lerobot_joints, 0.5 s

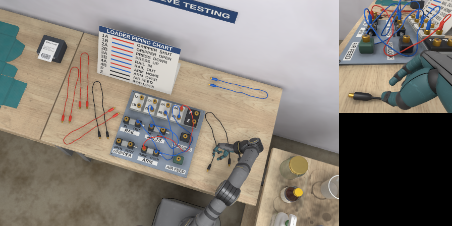R joints 22 44 4 78 39 94 -80, 442 -12 45, -60 28 -75, 43 90 0, 6, tips 13 26 105, 13 53 105, 5 37 62. Torso joints 495. Base. Camera 30 140 1957, 28 7 -96, 29 -96 2
{"j1.pos": 22.5, "j2.pos": 43.7, "j3.pos": 3.8, "j4.pos": 78.3, "j5.pos": 38.5, "j6.pos": 93.6, "j7.pos": -79.6, "grip.pos": 8, "thumb_x.pos": 12.5, "thumb_y.pos": 25.6, "thumb_z.pos": 104.5, "index_x.pos": 13.1, "index_y.pos": 52.6, "index_z.pos": 105.0, "middle_x.pos": 5.5, "middle_y.pos": 36.8, "middle_z.pos": 62.4, "t1.pos": 494.8, "forward.pos": 0.0, "left.pos": 0.0, "turn_left.pos": 0.0}

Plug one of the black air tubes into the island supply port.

{"j1.pos": 22.7, "j2.pos": 54.2, "j3.pos": 4.2, "j4.pos": 66.9, "j5.pos": 39.5, "j6.pos": 101.9, "j7.pos": -72.9, "grip.pos": 8, "thumb_x.pos": 12.0, "thumb_y.pos": 24.9, "thumb_z.pos": 103.9, "index_x.pos": 12.6, "index_y.pos": 53.5, "index_z.pos": 104.8, "middle_x.pos": 5.5, "middle_y.pos": 36.8, "middle_z.pos": 61.7, "t1.pos": 494.8, "forward.pos": -0.1, "left.pos": 0.0, "turn_left.pos": 0.0}
